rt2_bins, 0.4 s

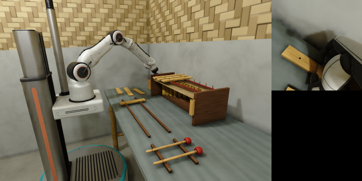R 787 286 8, 0 0 -100, 100 1 0, 24, tips 23 35 155, 24 99 156, 9 62 106, -14 57 94, -30 56 85. Base. Camera 111 -1031 434, 28 91 -29, 95 -31 -4

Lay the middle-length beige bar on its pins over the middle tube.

0 128 128 122 128 128 128 210 128 128 128 128 128 128 128 128 128 128 128 128 128 128 128 128 128 128
